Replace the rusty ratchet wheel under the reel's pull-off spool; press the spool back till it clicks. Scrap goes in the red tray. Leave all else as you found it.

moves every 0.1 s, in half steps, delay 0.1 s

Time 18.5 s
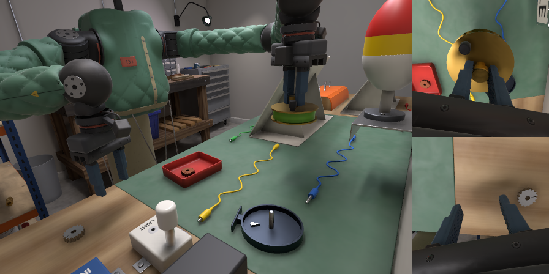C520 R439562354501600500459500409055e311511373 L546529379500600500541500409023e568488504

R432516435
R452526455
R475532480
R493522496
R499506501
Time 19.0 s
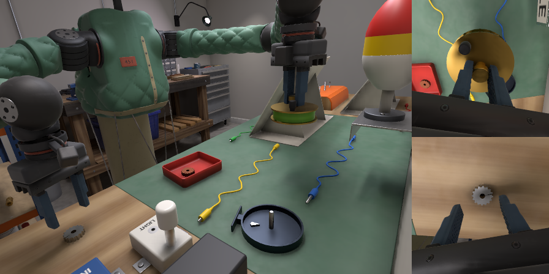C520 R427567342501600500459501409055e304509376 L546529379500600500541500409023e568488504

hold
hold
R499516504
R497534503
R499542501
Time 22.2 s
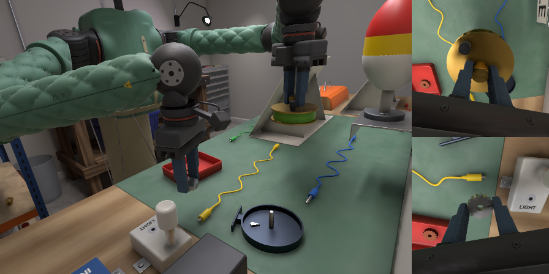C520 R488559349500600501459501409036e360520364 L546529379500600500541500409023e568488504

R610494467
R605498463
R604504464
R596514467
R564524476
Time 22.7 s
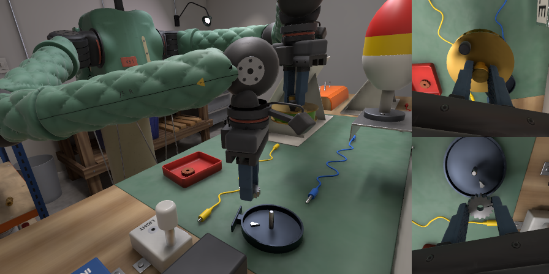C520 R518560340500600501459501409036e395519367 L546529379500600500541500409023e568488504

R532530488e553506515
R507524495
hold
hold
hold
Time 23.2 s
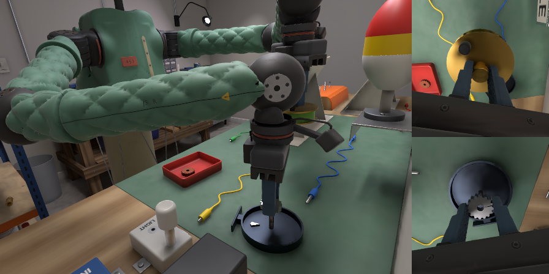C520 R522565338500600500459501409036e399519369 L546529379500600500541500409023e568488504

hold
R501500501
R501504501
R500508503
R499508504
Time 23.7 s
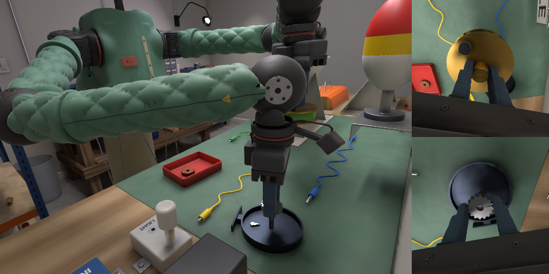C520 R523567338500600500459501409036e399520369 L546529379500600500541500409023e568488504

R499506504
R500506503
R500506503
R500508503
R500508503
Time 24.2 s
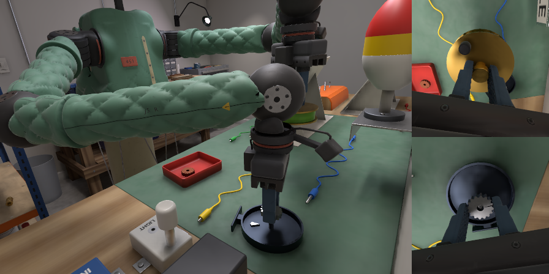C520 R523569338500600500459501409036e399521369 L546529379500600500541500409023e568488504

R500508503
R500508503
R500506503
R499508504
R499508504
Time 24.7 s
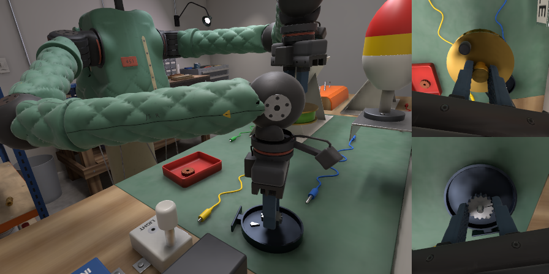C520 R523572338500600500459501409036e399522370 L546529379500600500541500409023e568488504

R500508503
R500506503
R500508503
R500508503
R500506503
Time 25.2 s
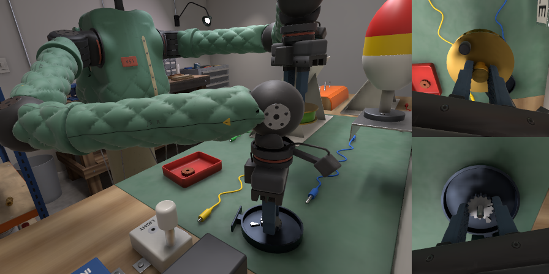C520 R523576338500600500459501409036e399524370 L546529379500600500541500409023e568488504

R500504503
R500502503
hold
hold
R500498503500500500519
hold
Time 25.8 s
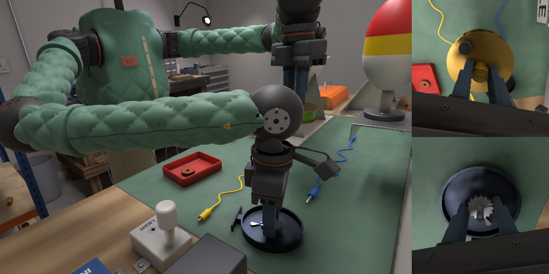C520 R523577338500600500459500409036e399524370 L546529379500600500541500409023e568488504

hold
hold
R499482504
R499458504
R500428503
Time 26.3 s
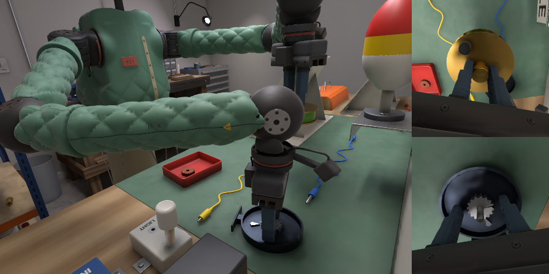C520 R523577338500600500459501409055e399524370 L546529379500600500541500409023e568488504

R499402501e522458493
R487394499e511454491
R466394494e492458488
R440414487e468468485 L494498495
R415436481e444484485 L483506477
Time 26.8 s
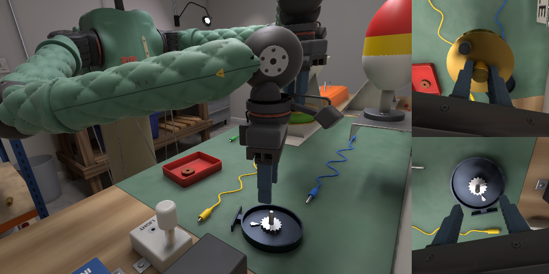C520 R520554337501600500459500409055e396514367 L546529379500600500541500409023e568488504

R398452476e431488484 L469512454
R395456477 L458518433
R397456475 L451524422
R402458477 L451526419e419514407
R417462482 L450526418e413508409
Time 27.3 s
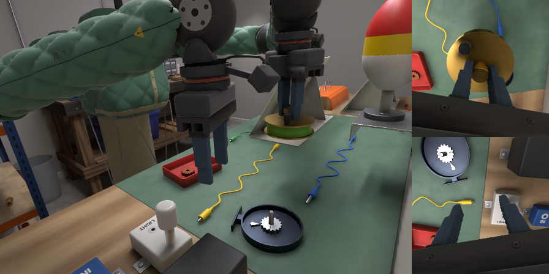C520 R496541330501600500459500409055e374510362 L538533366500600501541501409023e558489491

R436468488 L448526417e403510408
R461480495 L450528418e394514406
L452536422e385520406
R497496503 L460550437e395526423
L472568459e415538443
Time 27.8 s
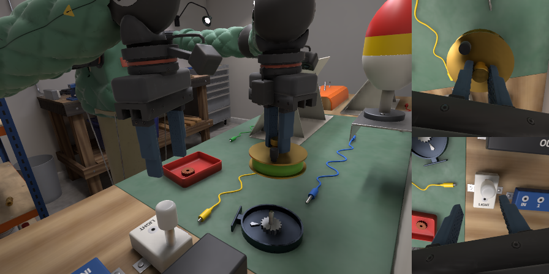C520 R481535327501600500459501409055e362507361 L526542344500600501541501409023e538491471

L488572481e438540464
L497556497
L499530504
hold
L499500504
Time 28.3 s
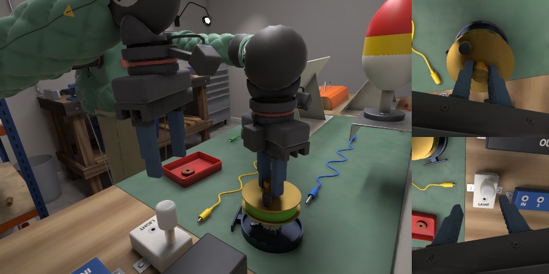C520 R481535327500600500459501409055e362507361 L522557338500600500541500409023e530497466

hold
hold
L502496504
L504500504
L504504504
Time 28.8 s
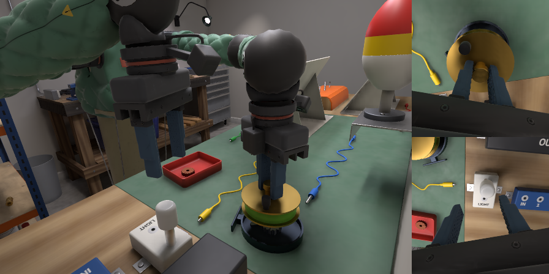C520 R481535326500600500459501409055e362507361 L522558338500600500541500409023e530498466

L502506504
L499506504
L499506504
L499508504
L499508504
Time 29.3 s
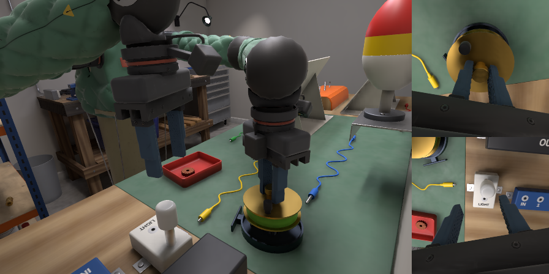C520 R481535326500600500459501409055e362507361 L523560338500600500541500409023e530499466

L499508504
L499506504
L499506504
L500506503
L500506503
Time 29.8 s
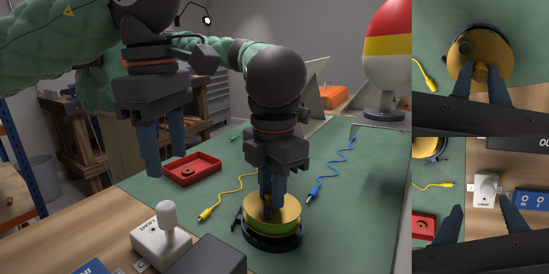C520 R481535326500600500459501409055e362507361 L523563338500600500541500409023e529501466

L499506504
L499506504
L499506504
L502506504
L502506504
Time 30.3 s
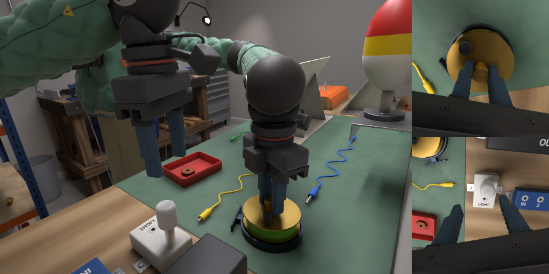C520 R481535326500600500459501409055e362507361 L523566338500600500541500409023e529503466

L499510504
L499516504
L499520504
L499524504
L502498504
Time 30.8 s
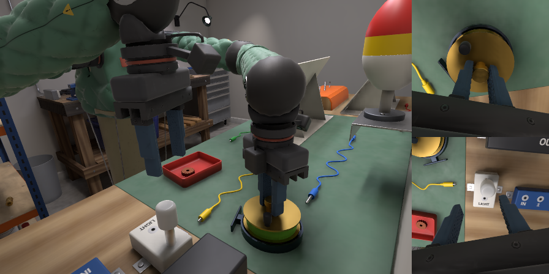C520 R481535327501600500459501409055e362507361 L523566338500600500541500409023e528503465

hold
hold
hold
hold
hold
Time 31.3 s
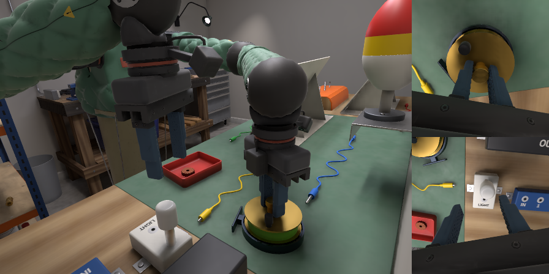C520 R481536326500600501459501409055e362507361 L523567337500600500541500409023e529503465

L499490507
L500488506
hold
hold
hold
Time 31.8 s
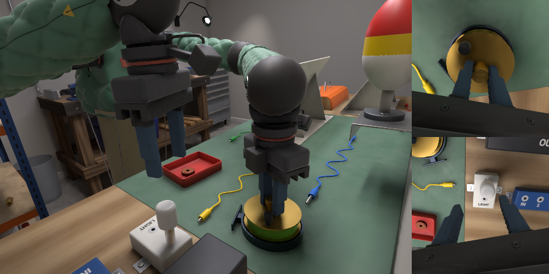C520 R481535326500600500459501409055e362507361 L523566338500600500541500409023e529503466

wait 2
L499496504
L499498504
hold
L500496503500500500524
hold
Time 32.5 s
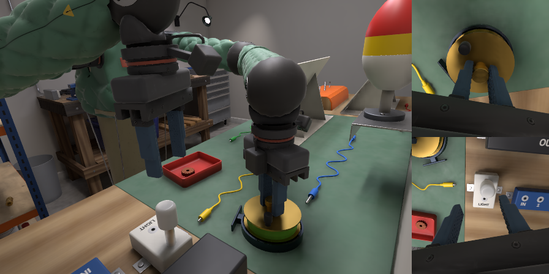C520 R481535326500600500459501409055e362507361 L523567338500600500541500409023e529503466

hold
hold
L499498504
hold
L499494504
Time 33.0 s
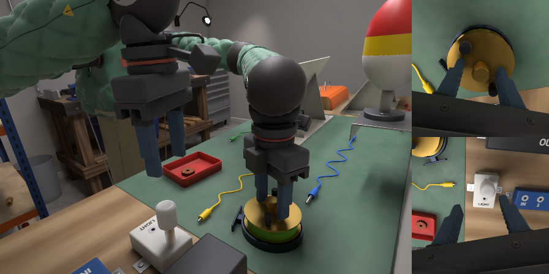C520 R481535327500600500459501409055e362507361 L523567338500600501541500409047e529503466

L499472504
L500446506500500500530
L505416512
L513402525e507458501
L522406544e529460518
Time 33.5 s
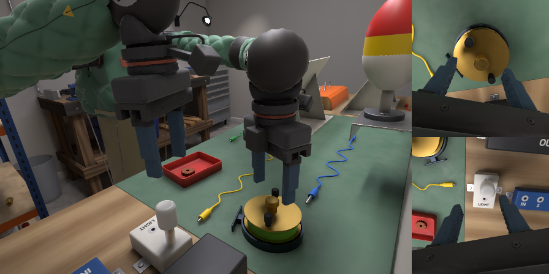C520 R481535326500600500459501409055e362507361 L524555339500600501541500409077e531499466

L532418558e543470533
L530438556
L522460541
L510478522
hold
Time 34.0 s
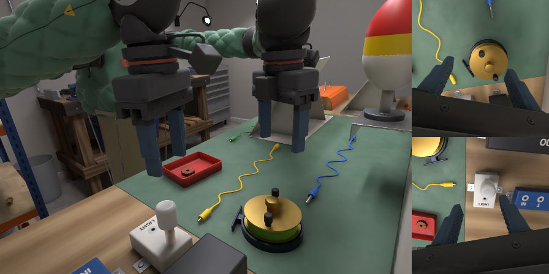C520 R481535327500600500459500409055e362508361 L530539350500600500541500409077e544491476

L497498503500500500500
hold
hold
L500496506
hold
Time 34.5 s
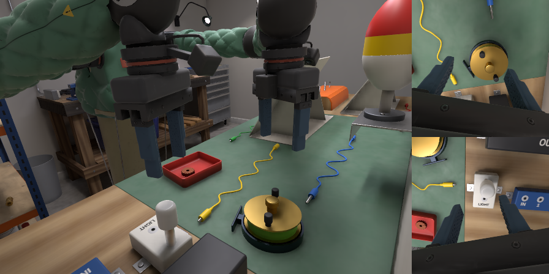C520 R481535326500600500459501409055e362508361 L530539350500600500541500409077e545491477

hold
hold
hold
hold
hold
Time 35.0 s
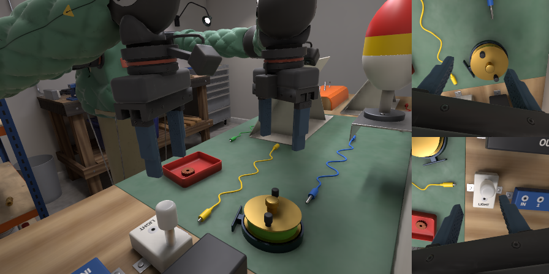C520 R481535326500600500459501409055e362508361 L530539350500600500541500409077e545491477

hold
hold
hold
hold
hold
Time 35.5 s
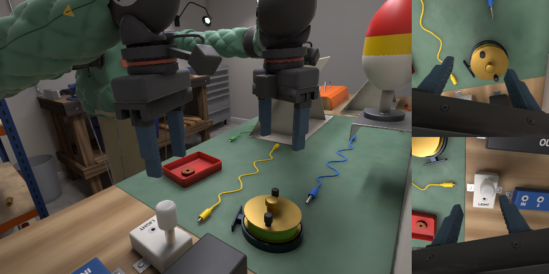C520 R481535327500600500459501409055e362508361 L530539350500600500541500409077e545491477

done
